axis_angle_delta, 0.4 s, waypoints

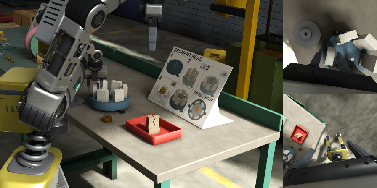R 341 18 485, 0 0 -100, 0 -100 0, 110. L 64 691 90, -5 32 -95, 99 16 0, 46. Base. Camera 364 -1327 798, -4 94 -34, 100 5 4

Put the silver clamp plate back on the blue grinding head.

left position: 0.0 0.0 1.9; rotation: 0.81 0.04 -0.59 0.1
base: 0.0 0.0 0.0
